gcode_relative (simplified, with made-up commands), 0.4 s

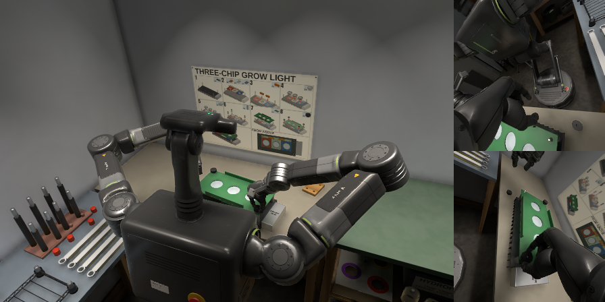R 402 -41 100, -1 0 -100, 55 84 -1, 12, tips 14 28 124, 15 66 126, 6 44 67, -10 41 60, -21 39 54. L 382 221 174, 0 0 -100, 87 50 0, 20, tips 15 -23 124, 15 -71 125, 6 -44 74, -10 -40 66, -21 -39 60. Base. Camera -393 -325 896, 76 37 -54, 39 -92 -7

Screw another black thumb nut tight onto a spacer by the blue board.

T1 G91 G1 X1.1 Y-0.6 Z0.0 A-0.1 B-0.1 C-33.1 S0.0
T1 M100 (middle) 0.1 0.1 -1.9
T1 M100 (ring) 0.0 0.4 -1.0
T1 M100 (little) 0.3 1.5 -1.9
